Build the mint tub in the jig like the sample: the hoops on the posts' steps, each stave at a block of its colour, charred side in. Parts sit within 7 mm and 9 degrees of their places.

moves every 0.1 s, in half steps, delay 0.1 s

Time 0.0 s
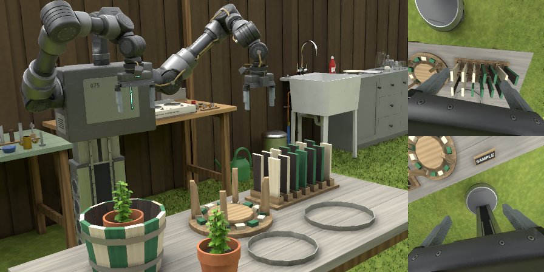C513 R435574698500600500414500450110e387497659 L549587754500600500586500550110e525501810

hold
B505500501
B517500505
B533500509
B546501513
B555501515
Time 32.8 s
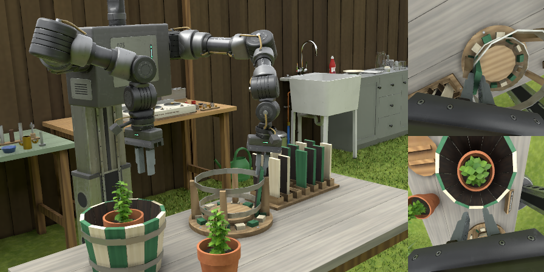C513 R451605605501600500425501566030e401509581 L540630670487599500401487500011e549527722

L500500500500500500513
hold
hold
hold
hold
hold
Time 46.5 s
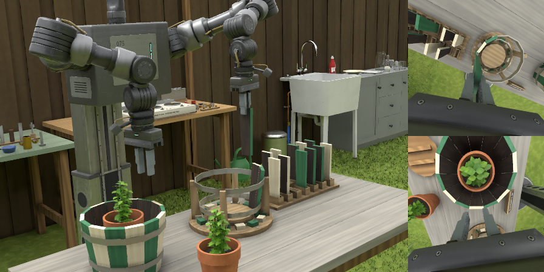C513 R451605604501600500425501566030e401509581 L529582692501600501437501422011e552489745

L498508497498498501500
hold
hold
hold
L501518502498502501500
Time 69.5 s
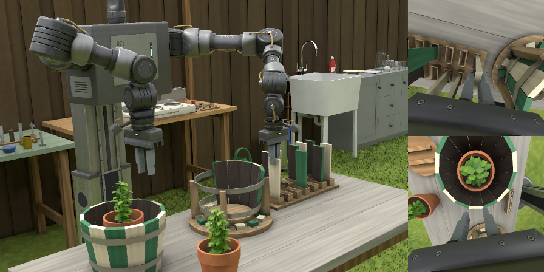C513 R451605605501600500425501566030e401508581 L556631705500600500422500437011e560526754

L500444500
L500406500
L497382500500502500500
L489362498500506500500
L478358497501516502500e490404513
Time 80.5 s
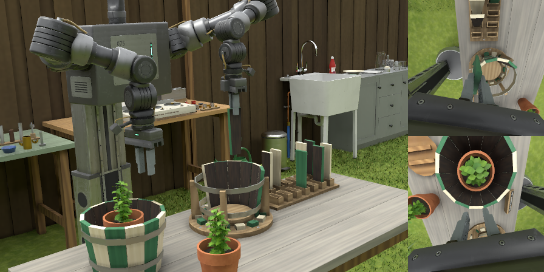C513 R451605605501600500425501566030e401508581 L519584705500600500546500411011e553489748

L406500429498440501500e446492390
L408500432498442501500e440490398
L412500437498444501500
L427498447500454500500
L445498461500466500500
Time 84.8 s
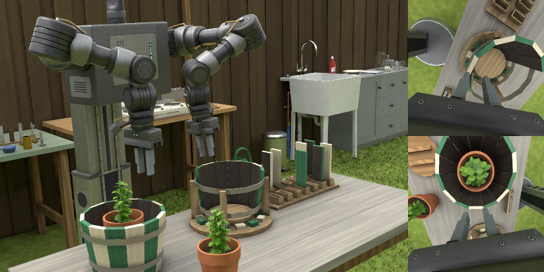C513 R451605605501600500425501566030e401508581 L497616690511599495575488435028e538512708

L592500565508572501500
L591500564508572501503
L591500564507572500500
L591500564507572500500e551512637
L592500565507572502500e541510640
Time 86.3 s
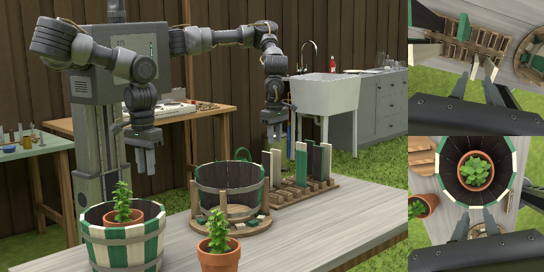C513 R451605605501600500425501566030e401508581 L562620737500600500423500436034e560519789

L499554496
L499530498
L498512501
hold
hold
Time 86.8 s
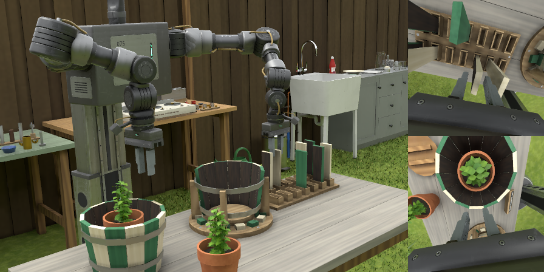C513 R451605605501600500425501566030e401509581 L562631737500600500422500437034e560526786

L500500500
L500500497500500500466
hold
hold
hold
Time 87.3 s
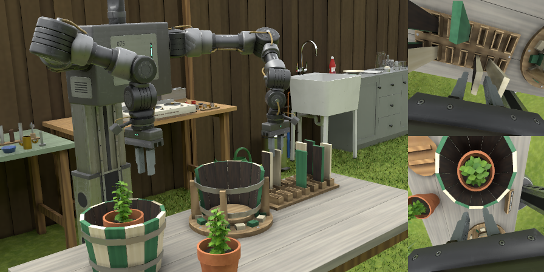C513 R451605605501600500425501566030e401509581 L562631737500600500422500437032e560526786

hold
hold
hold
hold
L500476500
L500446500
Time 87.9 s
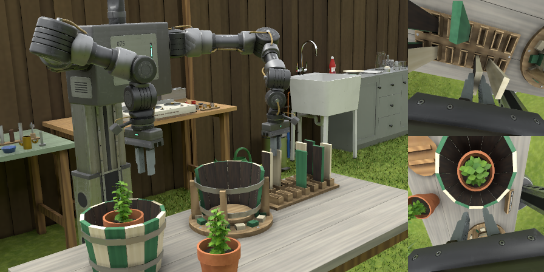C513 R451605605501600500425501566030e401509581 L562631737500600500422500437011e560526786

L500410500
L498384501
L500364500e491426527
L497358500e489424521
L489358488502504499500e486408505
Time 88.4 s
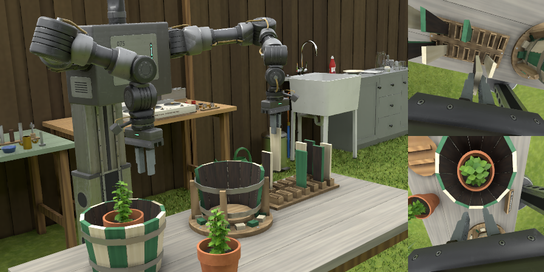C513 R451605605501600500425501566030e401509581 L563606737500600500422500437011e559514792

L471364475500508500500e482396483
L445386451501514502500e485398457
L420412431501520502500e488418428
L400446415503524500500e495442404
L393468408500528500500e492454388
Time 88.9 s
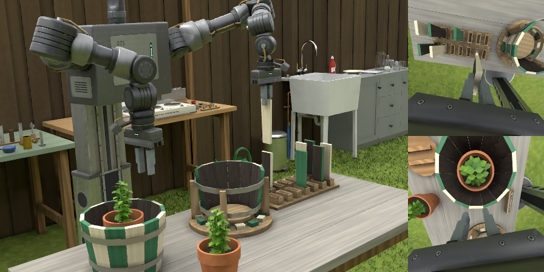C513 R451605605501600500425501566030e401508581 L551579727501600500416500446011e556492787

L390486405500528500500e488464376
L386496403498528501500e481472366
L386500403500528503500e473482359
L386500403500528503500e463482359
L387500405498528501500
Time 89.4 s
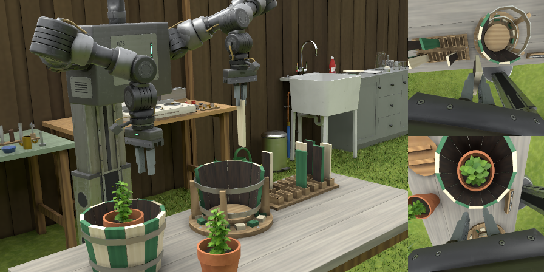C513 R451605605501600500425501566030e401508581 L525576704501600501406501467011e553484756

L387502405498528501500
L387502405500528500500
L389506406500528500500e422496374
L395510412498528501500
L409518423498524501500
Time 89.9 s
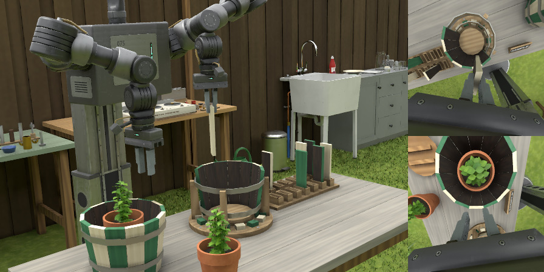C513 R451605605501600500425501566030e401508581 L498577680501600501401501490011e538482722

L438530449498516501500
L471538475
L494528492
hold
hold
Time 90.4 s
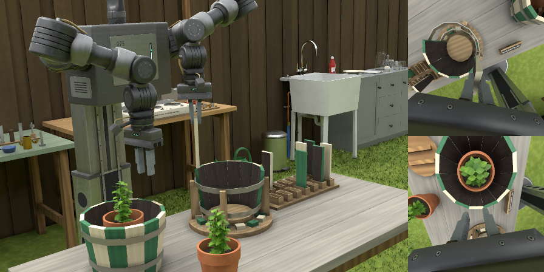C513 R451605605501600500425501566030e401509581 L487584670500600500400500499011e528487707

L500500503
hold
L497510500500502497500
L497528500501502494500
L493552500501502492500
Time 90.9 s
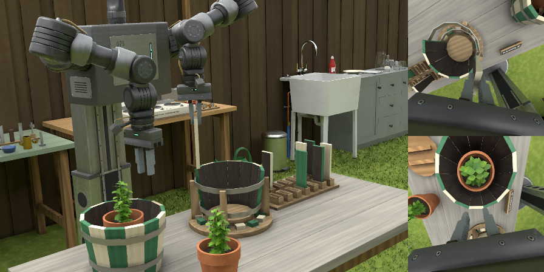C513 R451605605501600500425501566030e401509581 L487585671501600500400501500011e528487707

L493574500500500490500
L490588500500500487500
L493598500500500487500e469566453
L496600501500500490500e467574457
L498596501498500491500e475574467
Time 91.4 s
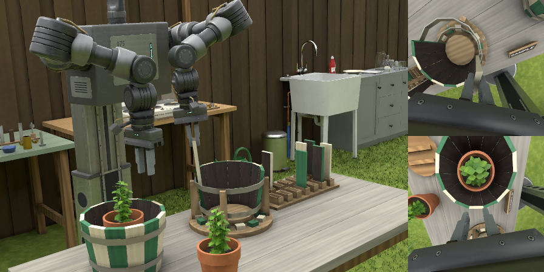C513 R451605605501600500425501566030e401508581 L485605670510599501401510500011e522500697

L498590501
L500576500499500496500e499576488
L503560500e502572496
L501546502e503556498
L504538502
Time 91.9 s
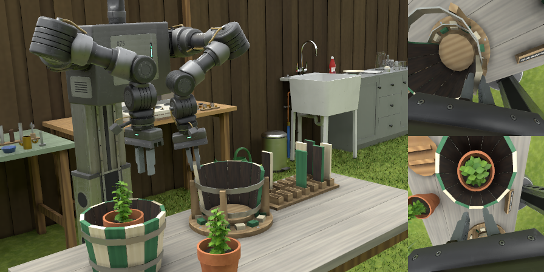C513 R451605605501600500425501566030e401508581 L485624671514599501401514500011e519518691

L503532500
L501526502
hold
hold
hold
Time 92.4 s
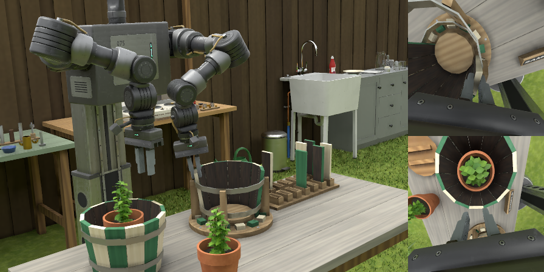C513 R451605605501600500425501566030e401508581 L486630671514599501401514500011e519525692

L500500500500500500513
hold
hold
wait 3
L497476502
L497452502500500500503
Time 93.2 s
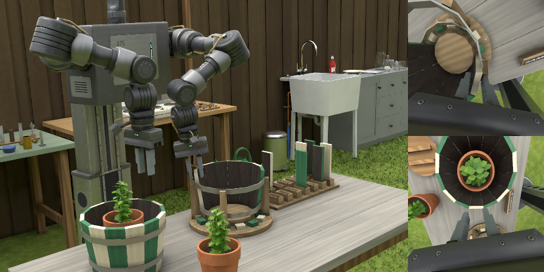C513 R451605605501600500425501566030e401508581 L486630671514599501401514500024e519525692

L516432511500496500500
L542432526498490501504
L581452544497484502500
L609478560498480504500
L625496568499478506500e606484606
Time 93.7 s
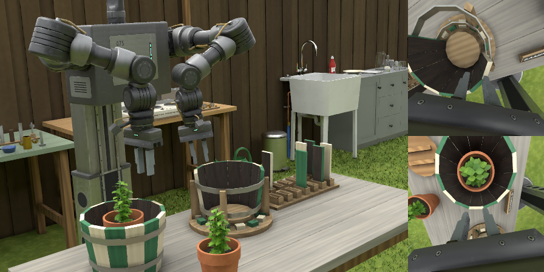C513 R450605604501600500425501566030e401508581 L492617675514599500401514495028e528514698

L626500570498476507500
L623500570496476505500
L623500570498476504503
L621498566498476504500
L625500568498476504500e554492630
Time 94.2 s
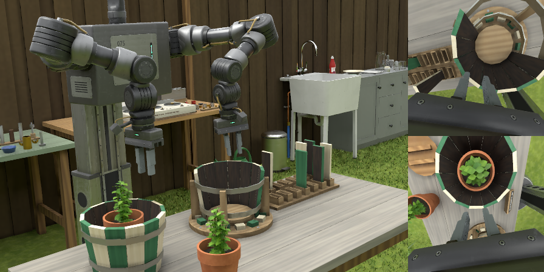C513 R451605605501600500425501566030e401508581 L522616692509600500404509475028e551512727

L622500568498478504500e542500624
L625500568498478504500e535514629
L622498568499476506500
L624500571501476504500
L622500568500476503500
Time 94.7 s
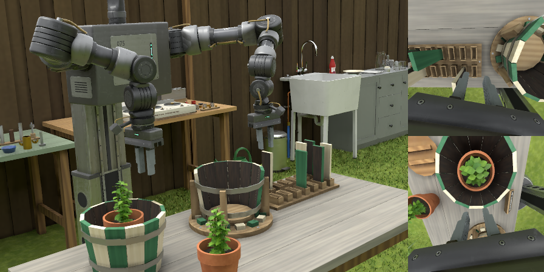C513 R451605605501600500425501566030e401509581 L552616709504600500410504456031e561514759

L622502565500476503503
L620506565501476504500
L612516561500480503500
L574542541500486503500e502536513
L535564519e502550496
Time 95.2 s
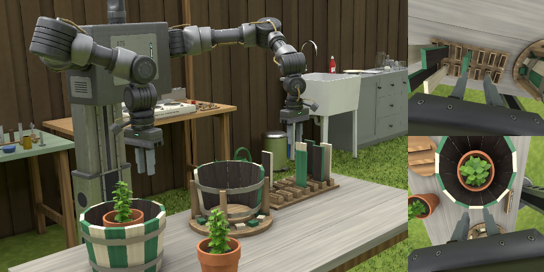C513 R451605605501600500425501566030e401509581 L581618726500600500420501440034e562516774

L504570502
L499558498
L498532497
hold
hold
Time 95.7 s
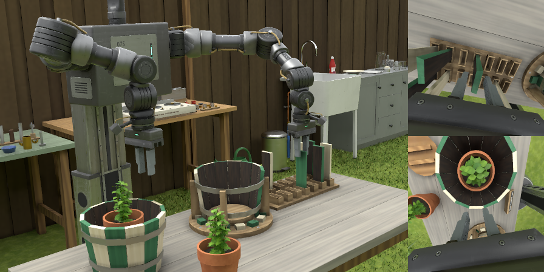C513 R451605605501600500425501566030e401509581 L586631728500600501422500438034e562526772

hold
hold
L500500500500500500466
hold
L500500500
hold
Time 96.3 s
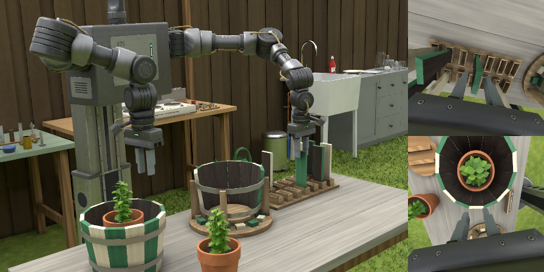C513 R451605605501600500425501566030e401509581 L586631728500600500422500438034e562526772

hold
hold
hold
hold
hold
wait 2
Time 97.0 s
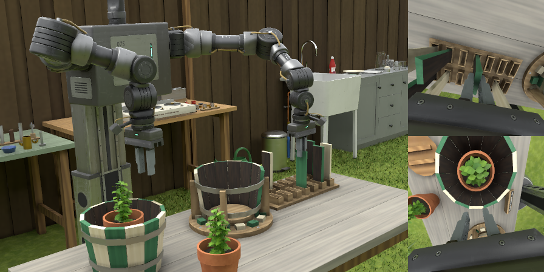C513 R451605605501600500425501566030e401509581 L586631728500600500422500438011e562526772

hold
L500474500
L500446500
L499408498
L496382498
L488364491
L473366481
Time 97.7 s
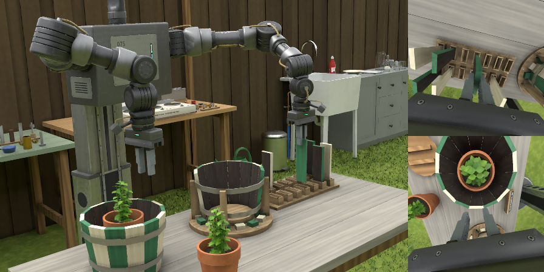C513 R451605605501600500425501566030e401509581 L586616728500600500422500438011e562517776

L445380461500504500500e491428494
L419402443500506500500e489428476
L396426429500508500500e488430454
L385448422501508502500
L381466420501508502500
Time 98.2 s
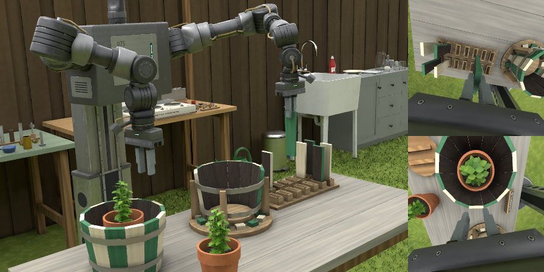C513 R451605605501600500425501566030e401509581 L571589718501600500420500440011e559500774

L379476416501508502500
L379486416501508502500
L379492416500508500500e476482395
L379496416498508501500e468482391
L377496418498508501500
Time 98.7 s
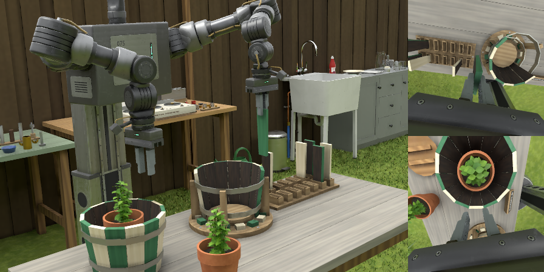C513 R451605605501600500425501566030e401509581 L543584697501600501416501446011e556494752

L377498418500508503500
L379500416500508500500
L380500415500508500500
L380500418500508500500
L385500422498508501500
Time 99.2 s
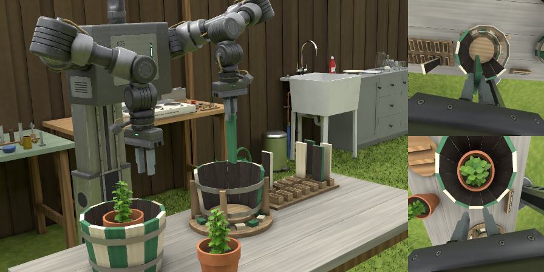C513 R451605605501600500425501566030e401509581 L514584677501600501413501451011e544493724

L394500430498506501500e423498413
L419500446498504501500
L444498462500504500500
L473498481
hold
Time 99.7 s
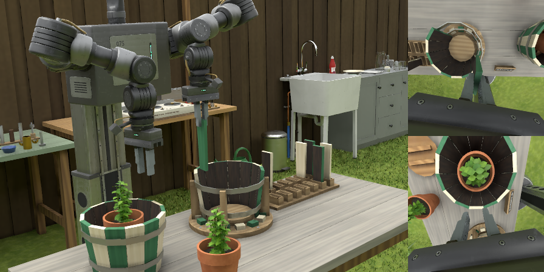C513 R451605604501600500425501566030e401509581 L491584660500600500410501456011e528493704

L501500502
hold
hold
hold
L499518498500500497500
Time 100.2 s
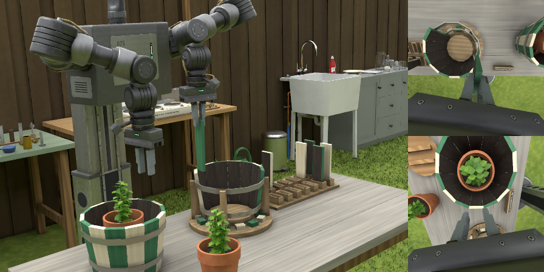C513 R451605605501600500425501566030e401509581 L490584660500600500410500456011e527493703

L498542497504502495500
L495566496504502492500
L492582496504500489500
L493594498504500489500
L493600498504500489500
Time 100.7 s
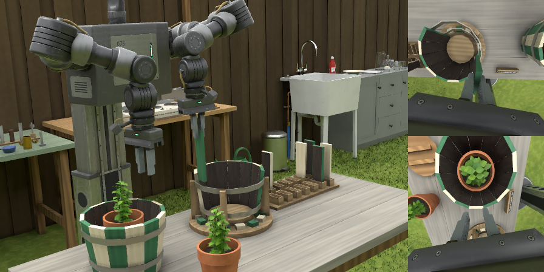C513 R451605605501600500425501566030e401508581 L489595659505600503410506457011e523500697

L497598500504500492500
L498594501502500493500
L501582502
L501568502500500497500
L501552502
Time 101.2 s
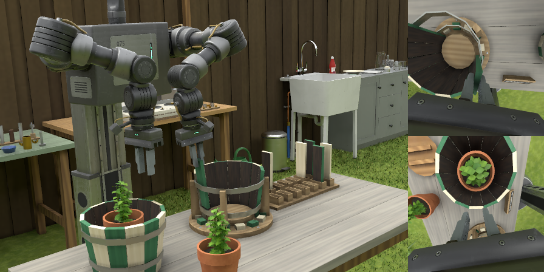C513 R451605605501600500425501566030e401508581 L488618659511599506411513457011e517517690

L501542502
L501534502e494522495
L501530502e494518495
L501518502
hold
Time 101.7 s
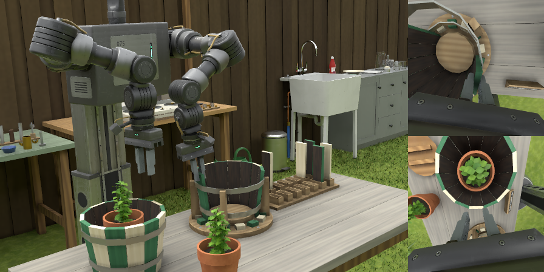C513 R451605605501600500425501566030e401509581 L488629659512599507411514457011e515525689

hold
hold
L500500500500500500513
hold
hold
hold
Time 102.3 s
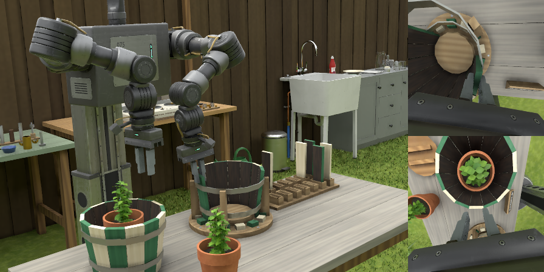C513 R451605605501600500425501566030e401509581 L489630659512599506411514457019e515526689

hold
hold
L497476500
L497452502500500500503
L514432515
L538434537500498500504
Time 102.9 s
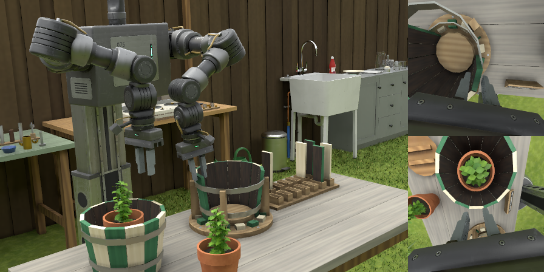C513 R451605605501600500425501566030e401509581 L488626659512599506411514457024e516522689

L570452565498496501500
L591478587497494502500
L605496598498492504500e604482594
L605500598498494504500
L602500598498494504500
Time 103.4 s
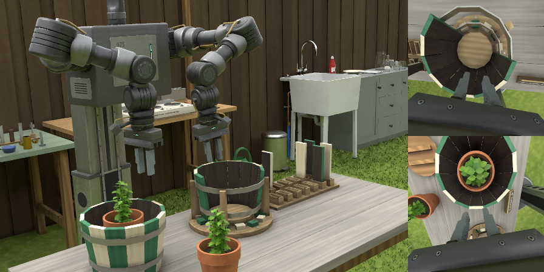C513 R451605605501600500425501566030e401509581 L504616675511599505412512454028e535514705

L599500598500494503503
L602500598500494503500
L602500598500494503500e566490633
L603500600498494504500e557498645
L602500598497492502500e547510650
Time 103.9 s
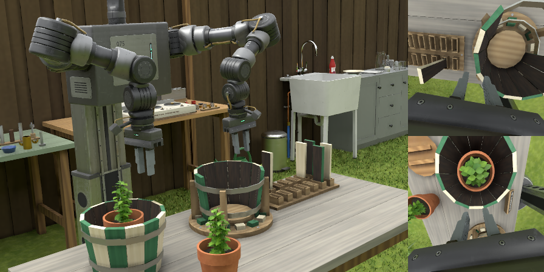C513 R451605605501600500425501566030e401509581 L529616699507600504414508449031e554512735

L602500598497492502500e536516656
L602500598500494503500e521516647
L602500598500494503500
L602500598500494503500
L604498597497494502500e492518624
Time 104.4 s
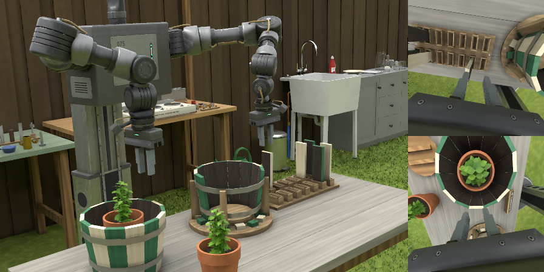C513 R451605605501600500425501566030e401509581 L554616723504600503417505444031e562514772

L603500600498494504503
L603500600500494503500
L602502598500494503500
L603504595498494501500
L593516590498494501500
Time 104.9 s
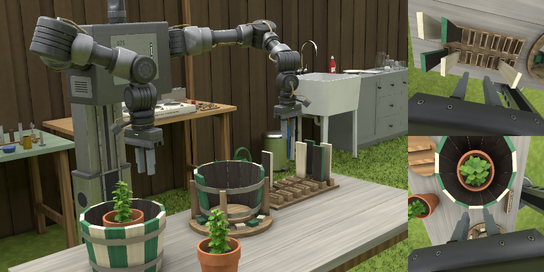C513 R451605605501600500425501566030e401508581 L579616748501600501420501440031e558517796

L560540560
L528564527500498500500
L506570505
L500558497
L499534496
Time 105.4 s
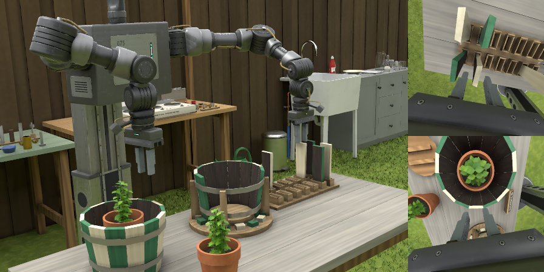C513 R451605605501600500425501566030e401508581 L592627761500600500422500438034e558524799

hold
hold
hold
hold
L500500500500500500466
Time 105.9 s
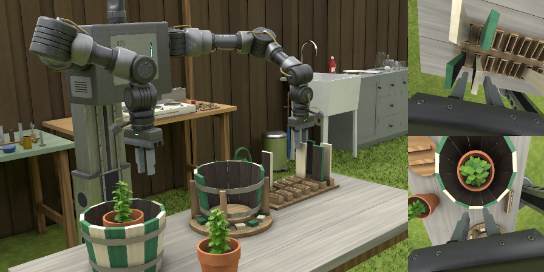C513 R451605605501600500425501566030e401508581 L591631761500600500422500438034e558526797

hold
hold
hold
hold
hold
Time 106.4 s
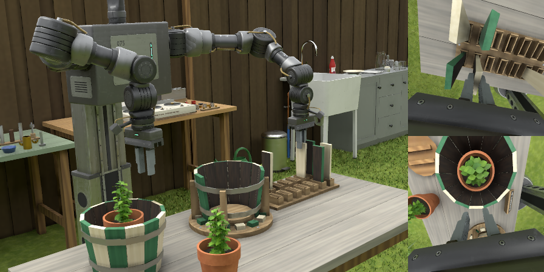C513 R451605605501600500425501566030e401508581 L592631761500600500422500438011e558526797

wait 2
L500474500
L500446500
L500410497
L496386498
L489370488
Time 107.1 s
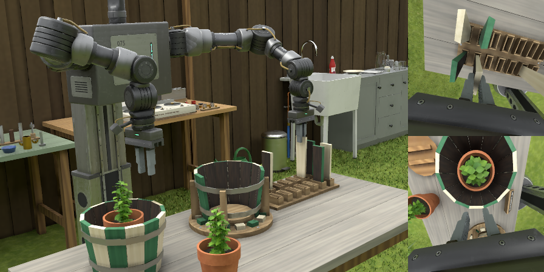C513 R451605605501600500425501566030e401508581 L592622761500600500422500437011e557522800

L475366474500498500500
L453384448501496502500e497442492
L433406425501496502500e501434472
L417430407501494502500e505434451
L408448396501494502500e509446436
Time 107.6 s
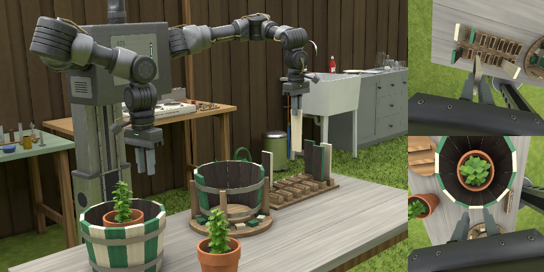C513 R451605605501600500425501566030e401509581 L584594752501600500423500436011e555508802

L404466394501494502500e509450420
L402474391500494500500e508454408
L402482391498494501500e505462398
L401488389498494501500
L399492391500494503500
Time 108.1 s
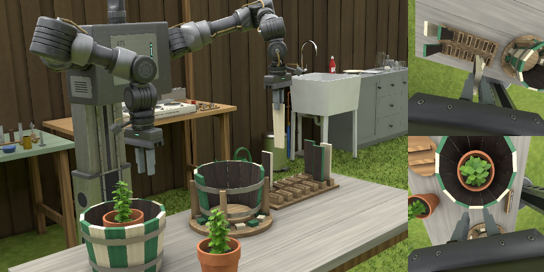C513 R451605605501600500425501566030e401508581 L562585726501600500427501432011e558496783

L401494389498494501500
L402498391498494501500e484486374
L402500391500494500500e475486368
L400500392501494502500e465490365
L400500392500492500500e459500370
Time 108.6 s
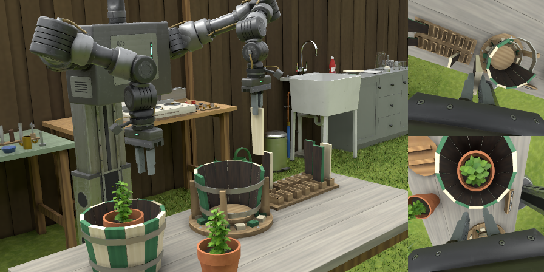C513 R451605605501600500425501566030e401508581 L539584699501600500430501428011e556492753

L403498393498492501500e450500378
L402500391498494501500e440502378
L403498393498494501500e432502384
L404500394500494500500e424506387
L409500401500494500500e424508400
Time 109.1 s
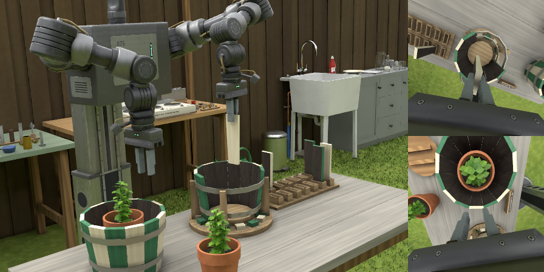C513 R451605605501600500425501566030e401509581 L515584672500600501435500424011e543492722

L418498409499494498500e423508413
L436498428497496500500e436504436
L455500451
L479500476
hold
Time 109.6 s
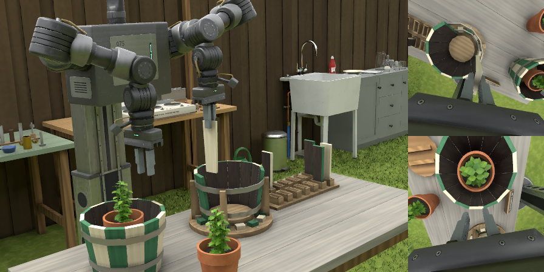C513 R451605604501600500425501566030e401509581 L497584652500600501438501422011e526493702

hold
L501498502500498500500
hold
hold
hold
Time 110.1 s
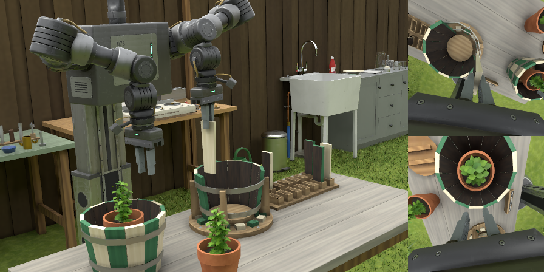C513 R451605605501600500425501566030e401509581 L497584651500600500438500421011e525494701

L499520498503502498500
L498542497505502496500
L495568494508502494500
L494580492508500494500
L495594494510500493500
